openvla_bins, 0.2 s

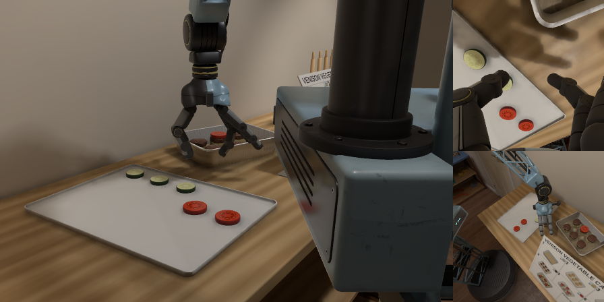R -50 -5 1032, 0 95 32, 98 -7 21, 62, tips 0 -43 176, 30 122 159, 0 42 178, -30 124 157. Camera 398, 2 -95 -31

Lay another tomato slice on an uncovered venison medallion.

125 142 95 128 121 127 104 128 128 128 128 128 128 128 128 128 128 128 128
